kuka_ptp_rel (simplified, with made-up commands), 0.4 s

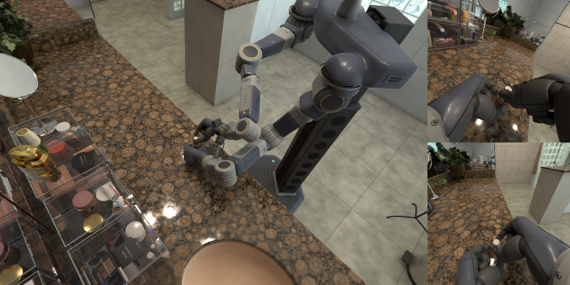R joints -44 79 -100 39 45 -103 169, 490 197 68, 60 14 -79, 29 -95 5, 2, tips 15 35 124, 16 59 125, 7 45 63, -10 43 56, -22 42 51. L joints -13 25 59 85 44 -100 -18, 493 201 25, -4 -83 -56, -100 5 -1, 11, tips 16 -29 124, 15 -65 125, 7 -45 63, -10 -43 56, -22 -42 51. Torso joints 586. Camera 486 788 787, -7 -62 -78, -100 1 8

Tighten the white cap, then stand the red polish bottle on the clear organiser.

R: PTP_REL {A1 -0.11, A2 -0.01, A3 0.03, A4 -0.11, A5 0.00, A6 -0.01, A7 0.00}
R: GRIP(6.3)
R: SET_thumb({thumb_x -3.4, thumb_y -32.5, thumb_z 13.1})
R: SET_index({index_x -6.1, index_y 31.1, index_z 14.0})
L: GRIP(0.0)
L: SET_thumb({thumb_x -1.4, thumb_y 0.7, thumb_z 1.0})
